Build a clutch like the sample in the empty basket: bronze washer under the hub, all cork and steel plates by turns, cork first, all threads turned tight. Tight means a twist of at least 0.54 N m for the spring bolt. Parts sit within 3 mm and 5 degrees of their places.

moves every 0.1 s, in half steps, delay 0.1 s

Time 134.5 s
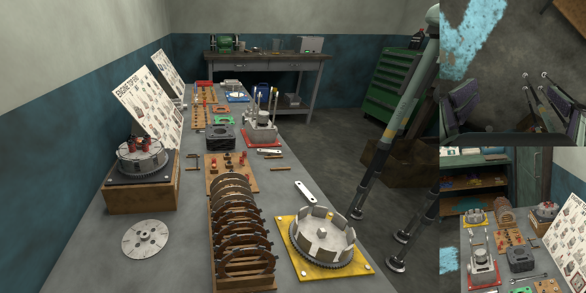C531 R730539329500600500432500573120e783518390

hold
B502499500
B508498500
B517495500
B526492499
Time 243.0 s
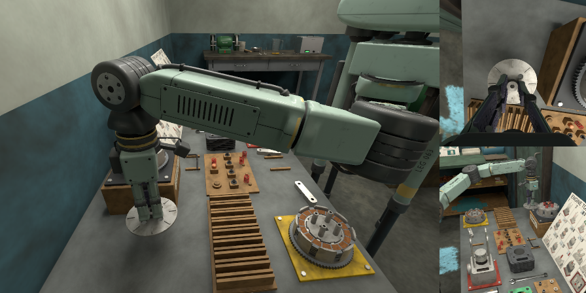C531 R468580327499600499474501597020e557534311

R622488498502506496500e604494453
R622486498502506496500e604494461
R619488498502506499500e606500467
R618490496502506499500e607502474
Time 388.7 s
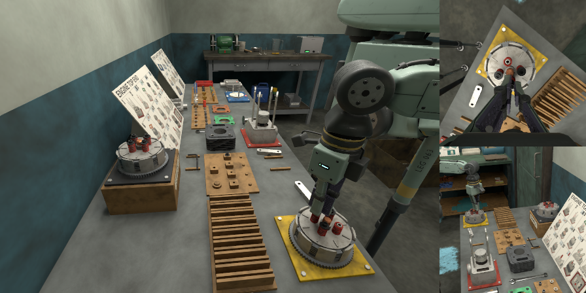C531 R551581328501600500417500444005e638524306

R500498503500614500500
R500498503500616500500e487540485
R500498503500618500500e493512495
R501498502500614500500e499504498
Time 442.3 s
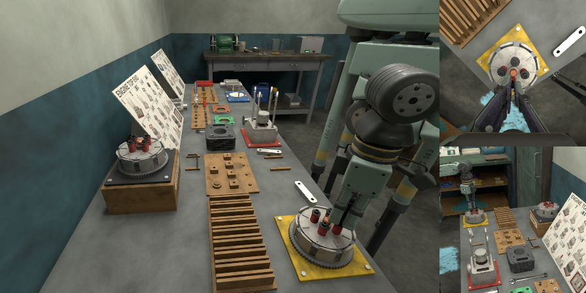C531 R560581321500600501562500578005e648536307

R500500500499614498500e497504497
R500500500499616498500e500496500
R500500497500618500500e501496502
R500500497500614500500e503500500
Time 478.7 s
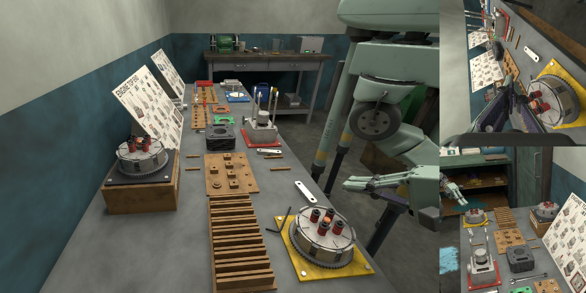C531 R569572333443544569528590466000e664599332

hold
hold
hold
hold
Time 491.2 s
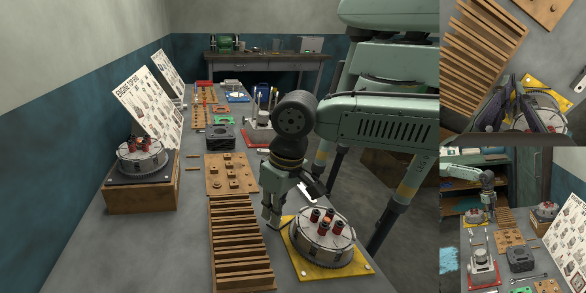C531 R531595334500600501578500562008e614527299

R500522503500508500500
R500518500
R500510500
hold
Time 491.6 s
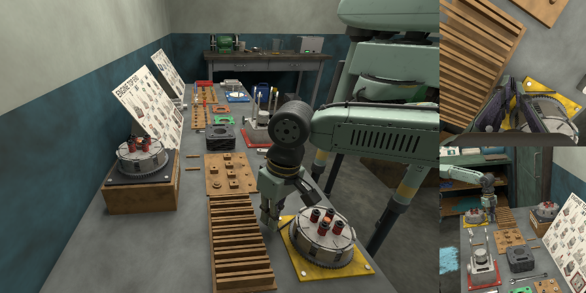C531 R530600335500600501582500558008e613530298

R500500500
hold
R500502500
R498504501
R498508501
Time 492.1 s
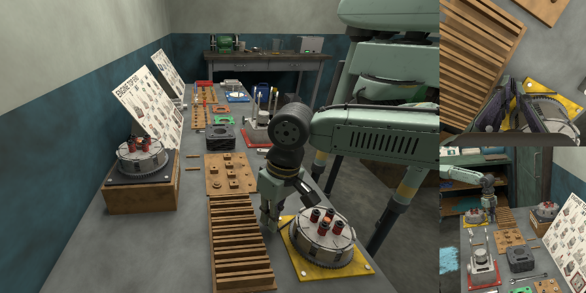C531 R530600335500600500582500558008e613530298

R500508500
R500508500
R500510500
R500508500
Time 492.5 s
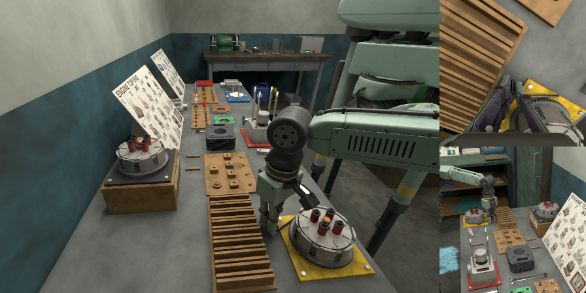C531 R530602335500600500582500558008e612531298

R500504500
R500500500
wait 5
R500502500500500500492
hold
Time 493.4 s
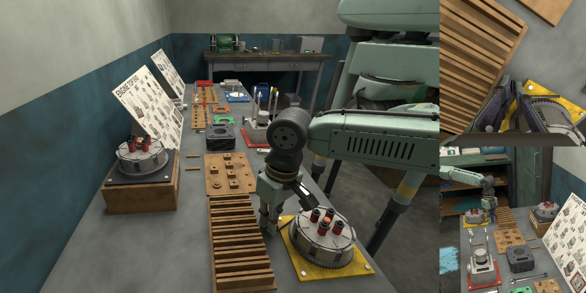C531 R530602335500600500582500558008e612531297

hold
hold
hold
hold
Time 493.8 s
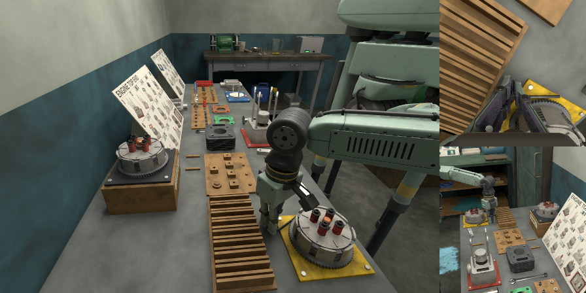C531 R530603335500600500582500558005e612531297

R498496504
R495490507
R497480505
R497468503
R498454501
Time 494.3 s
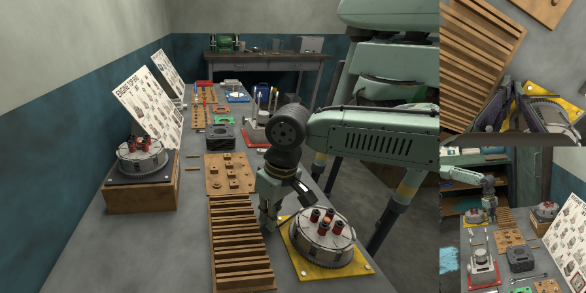C531 R530600336500600500582500558005e611530298

R500444500e503470510
R500442500
R500448500
R500470500
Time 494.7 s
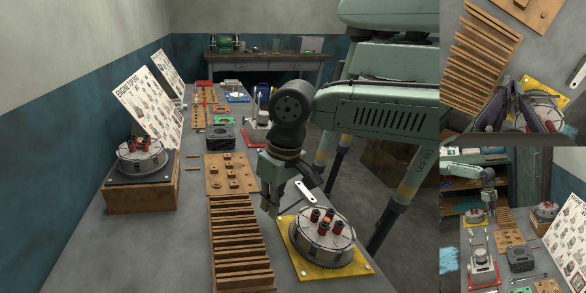C531 R529589336500600500582500558005e612525299

hold
R500500500499500498500
hold
R497500503500498500500
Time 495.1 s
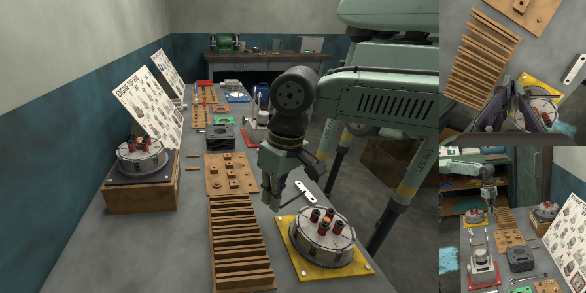C531 R529585336500600500582500558005e612524300

R484496519501484504500e486500499
R470490536504470507500e468514493
R462486548502462509500e459506495
R461486550503460510500e459492504
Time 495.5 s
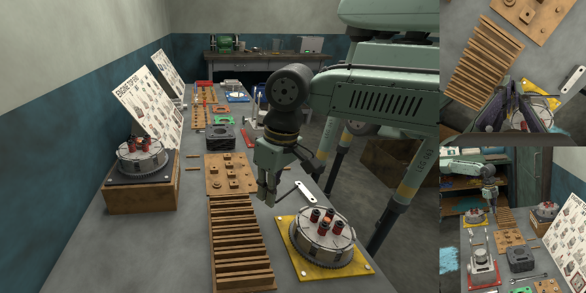C531 R526584340497600501574501567005e609525299

R459486551505458509500e453504501
R458486555506456510500e446508502
R452490557505458512500e440500507
R448492563503460510500e427504510
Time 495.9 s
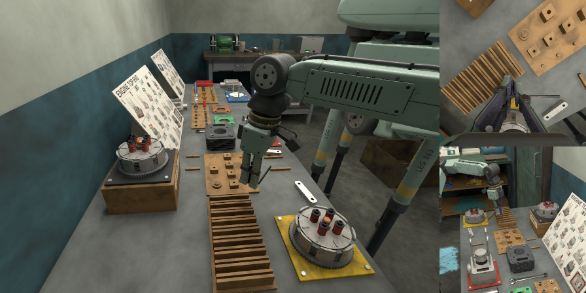C531 R517581352490599501549504587005e598525300

R444496569505464509500e418500518
R436502576505466509500e408492529
R435506577504470507500e400510531
R433510576504472507500e401512538
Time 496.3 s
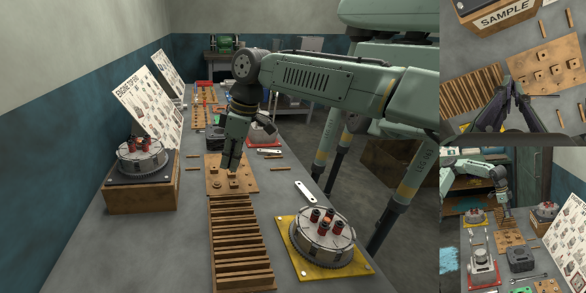C531 R504580366483599500523504597005e580524304

R433512576504474507500e409500547
R433510576502474509500e415490555
R439512571501476507500e425492554
R444518561502480506500e435498550
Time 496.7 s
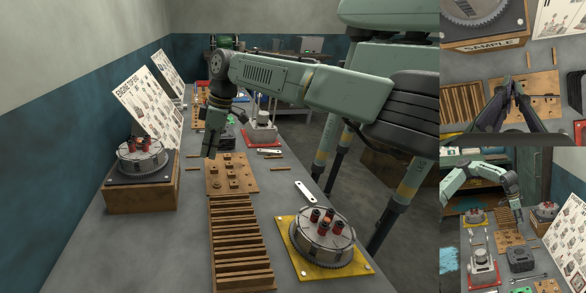C531 R489582383479598498502503600005e559524313

R457532539502486506500e455510533
R472544519e472518516
R483550504501498502500e484522506
R486548499
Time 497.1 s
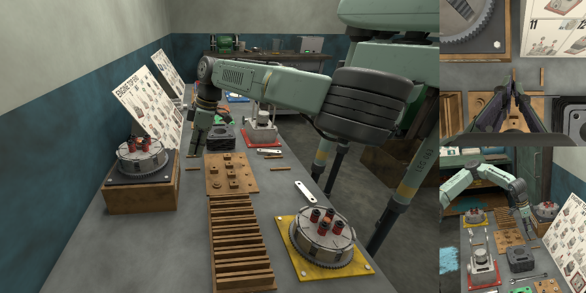C531 R480589393476597496491502600005e547526322

R493528498
R499508498
hold
hold
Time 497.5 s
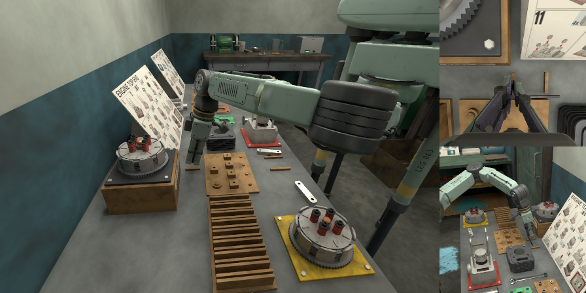C531 R478595393476597496490501600005e546529322

R493514498
R487526498
R490526498
R497516500
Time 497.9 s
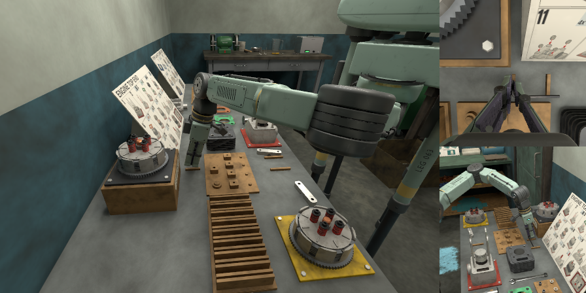C531 R477598392476597496490501600005e545531322

R500508500501500502500
hold
hold
hold
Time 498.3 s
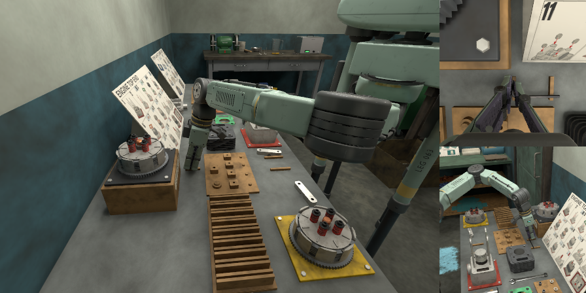C531 R476601392476597497490501600005e545532321

R501500502500500500510
R500500500500500500507
R500500500
hold
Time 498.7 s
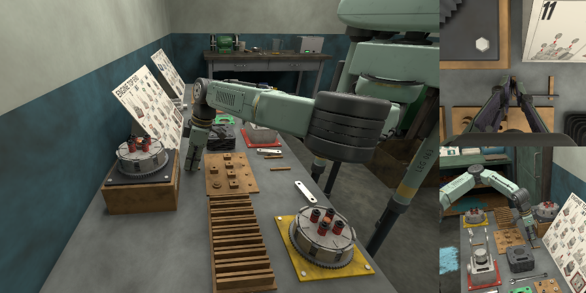C531 R476601392476597497490501600013e545532321

R503492500
R504480502
R509470508e504478505
R513468518
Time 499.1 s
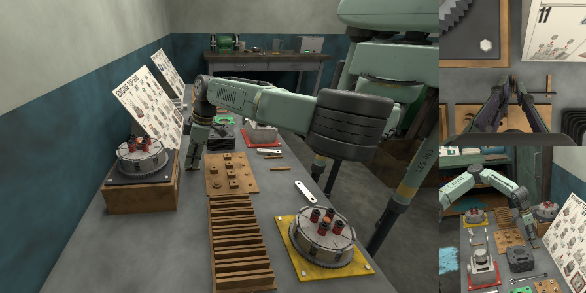C531 R477598392476597497490501600013e545531321

R515470524494520500500
R514478525486558499500
R511484522477584498500e494490511
R511486522476590500500e494490511
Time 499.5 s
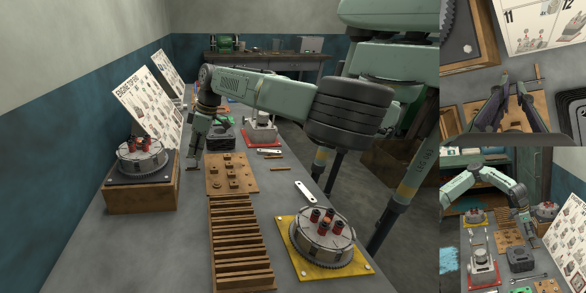C531 R480592397475597497519508598013e545528323

R511484522476590500500e495492510
R510484521476590500500e495492510
R508488519476592500500e494496508
R507496515476590500500e494502505
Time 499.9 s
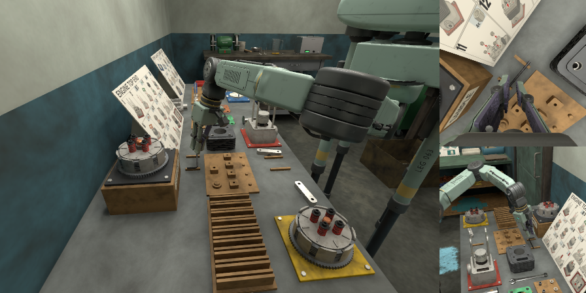C531 R482589402474596497576523561013e544526325

R505502512479578500500e495504504
R504502507484554500500e497500505
R504500507492532499500
R505500509496514498500
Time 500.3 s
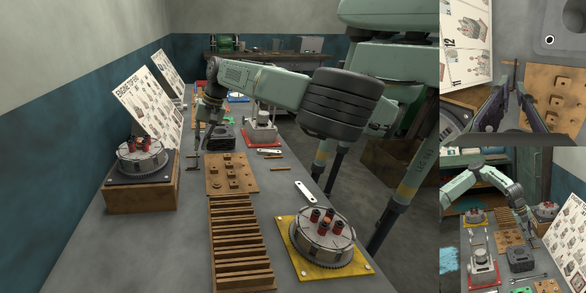C531 R483589404472596497595528513013e543526326

R504502507
hold
hold
hold
R493524501
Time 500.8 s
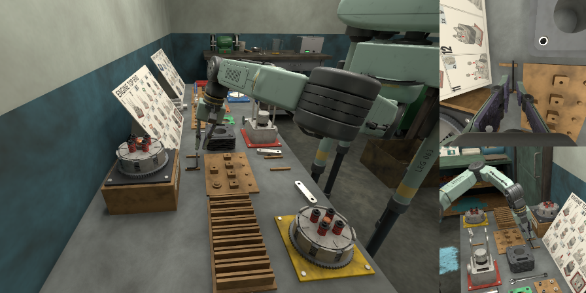C531 R484589405473596497596527509013e542526327

R487546500501500502500
R487548500
R490538501
R492530499e494510502
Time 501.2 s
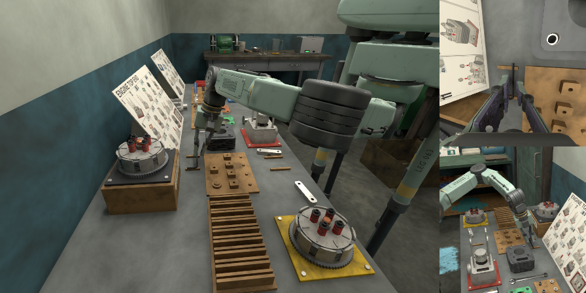C531 R482596406473596497596527510013e540531327

R492526499
R496516498
hold
hold
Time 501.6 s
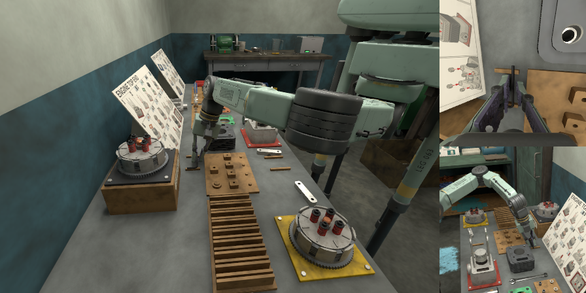C531 R480602405473596497596528510013e539533327

hold
R500500500500500500487
hold
hold
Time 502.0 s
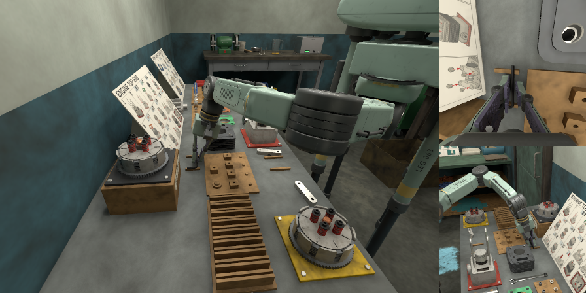C531 R480602405472596497596528510009e539533327

hold
hold
hold
R503480500
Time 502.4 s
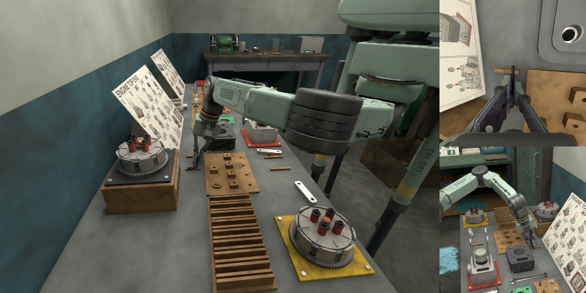C531 R480602405472596497596528510005e539533327

R510444502
R522414495e523456493
R533402483e537452482
R546410461510486502500e550496451
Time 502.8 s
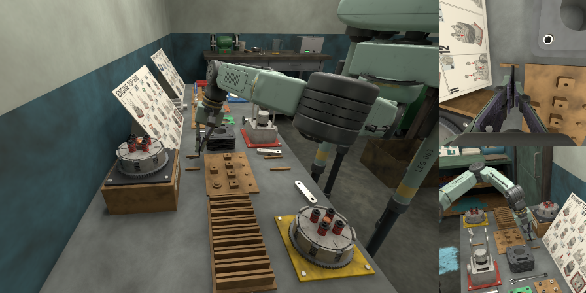C531 R484588405472596498596528509005e542528326

R559434436526460509500e582530414
R564454418540444513500e617540397
R570460413546438511500e640548399
R570462413549440505500e650560413
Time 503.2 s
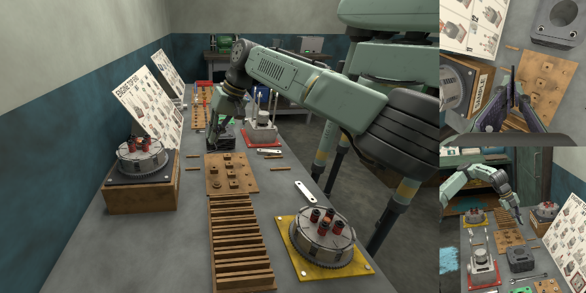C531 R497574391463593508585530543005e560530311

R572462412554440504500e664568430
R572466412554442501500
R569472412554446498500
R569478409557446496500
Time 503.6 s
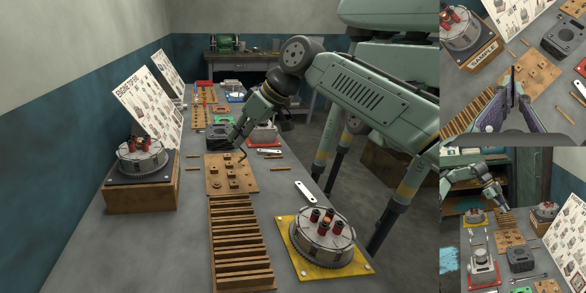C531 R513566372453584525556507583005e594545295

R570486406559448492500e655604515
R571492405562450489500e646602535
R570496403562452486500e631600548
R567500406561456485500e604588556
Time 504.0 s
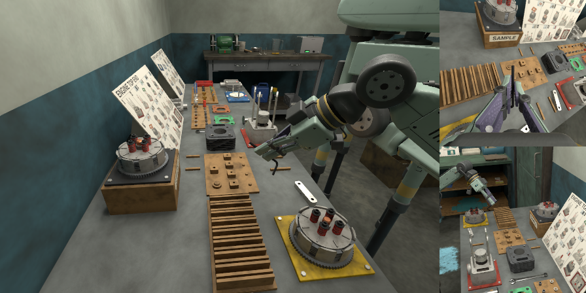C531 R528563352444572541520464591005e628568298

R568502404564460482500e589576561
R570502406565462481500e575558560
R565502410565464478500e559540550
R557506419564468476500e546528542
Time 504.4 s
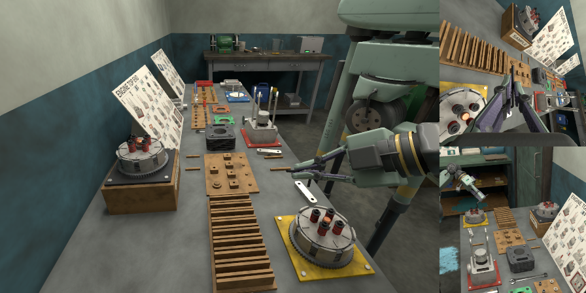C531 R543563332438557554489426566005e648585311

R546510434559474476500
R532518454542482482500
R519530473523492490500
R506538489506498498500
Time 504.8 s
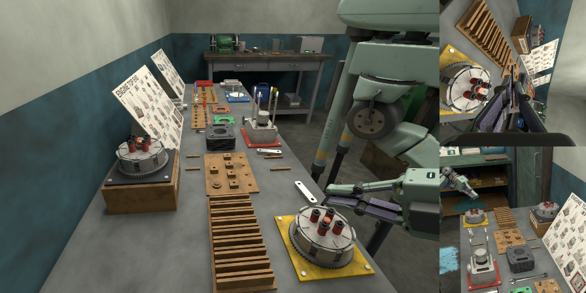C531 R552566319435544562469410531005e656590319

R500542497
R500530500
R500514500
hold
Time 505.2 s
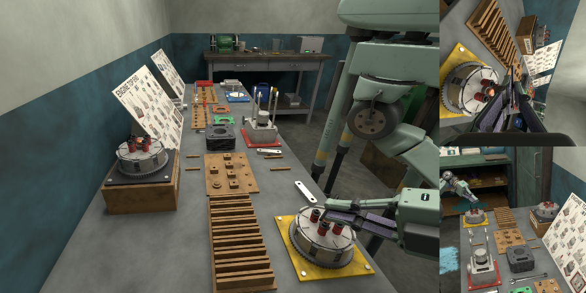C531 R553573319435543562469410530005e656596322

hold
R499504498501500502500
R499506498504500505500
R499508498505500503500
R500510497504500502500
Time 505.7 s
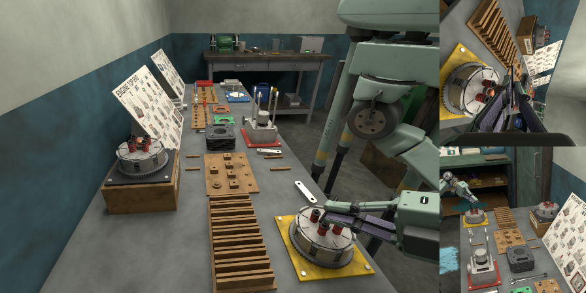C531 R553574318434542563470409529005e656598323

R502512499
R500510500501500502500e504504507
hold
R498504501
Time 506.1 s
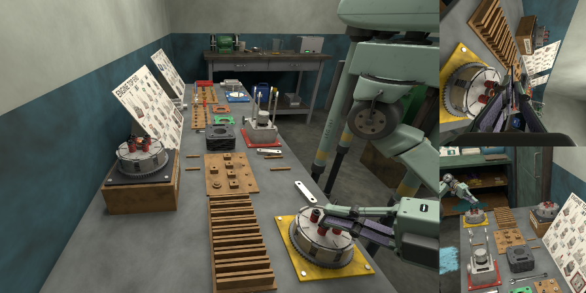C531 R553576318434539564471408527005e656600325

hold
hold
R498498501
R497494503
R497498503
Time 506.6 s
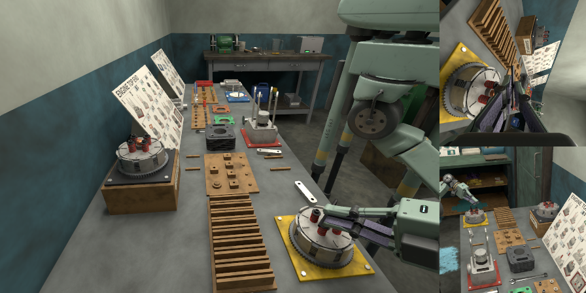C531 R553576318434539564471408526005e656599325

R500506500
hold
hold
hold
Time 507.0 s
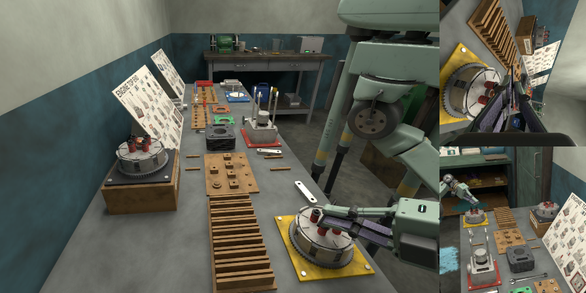C531 R552577318434539564471408527005e655600325

R497500503500510500500
R492500507500520500500
R491500508500524500500
R492500509500524500500
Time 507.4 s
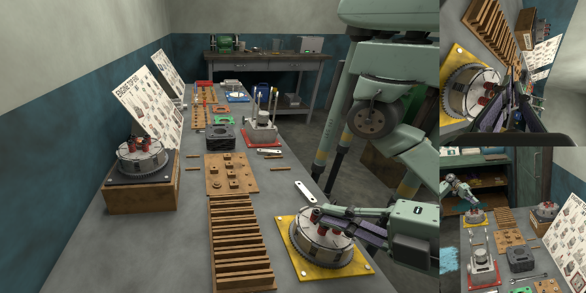C531 R551577319440539570474408530005e653599322

R492500509500524500500
R492502509500524500500
R492502512500524500500
R492502512500524500500e469484474
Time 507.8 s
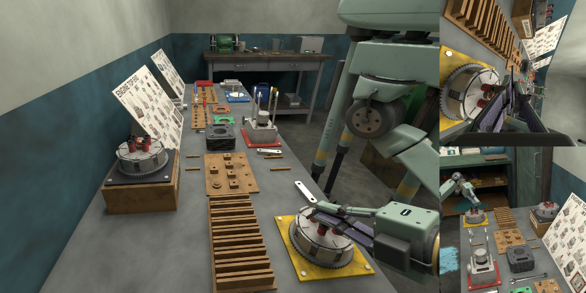C531 R550577320453539579480408534005e646596316

R492502512500526500500e468482472
R492502515500526500500
R492502515500526500500
R493502516498524501500
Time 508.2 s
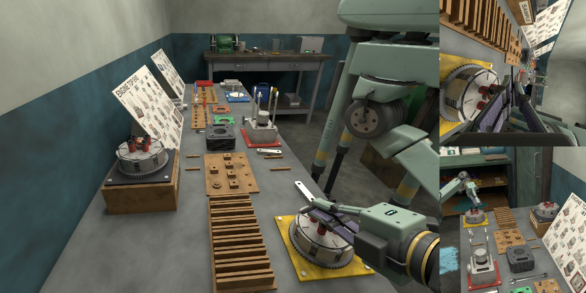C531 R548577322468539586485408536005e640593310

R495502512500516503500
hold
R497502508
hold
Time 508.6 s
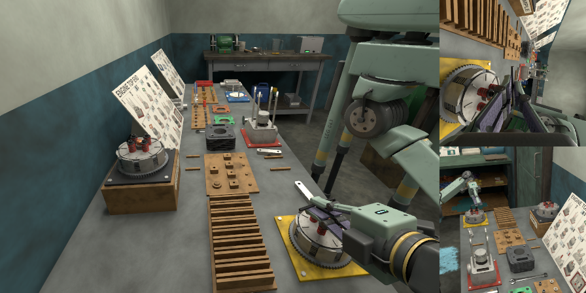C531 R548577323475539589489408537005e635591307

hold
R496502511498512501500
R495502515498518501500
R496502514500514503500
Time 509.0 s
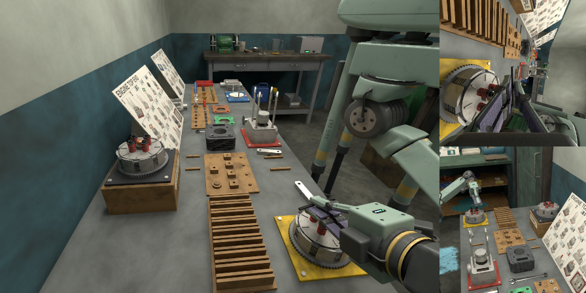C531 R548576324480540590490408538005e634591307

R496502511
hold
hold
hold
R498502504500496503500
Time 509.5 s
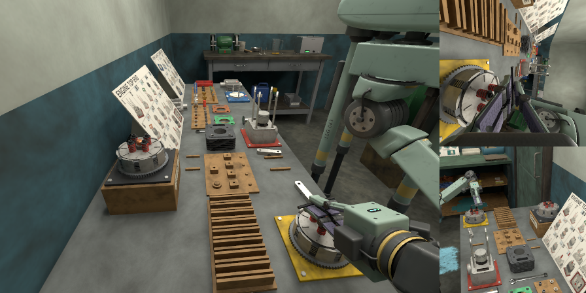C531 R548576324483539590491408538005e631590306

R502502499498488501500
R502502499498484501500
R502504499500486503500
R502504499
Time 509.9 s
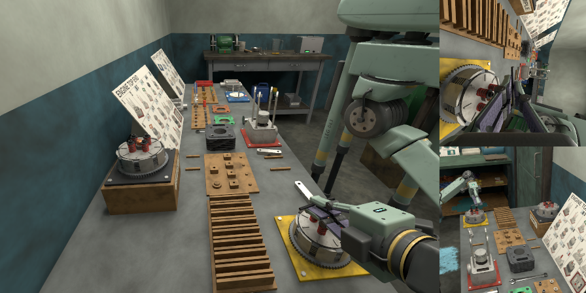C531 R548576323475540588489408538005e634591307

hold
hold
R500500500
R500496500
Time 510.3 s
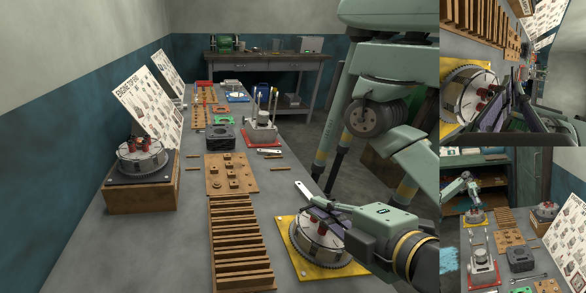C531 R548576323474539588488408537005e636592308

R498492501e506490498
R500490503
R501490502
R500500500502500499500
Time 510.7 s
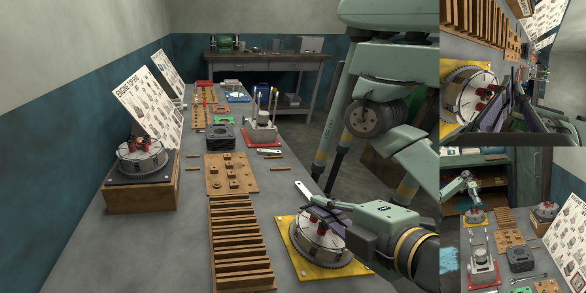C531 R548576323473540587490408539005e636591308

hold
hold
hold
hold
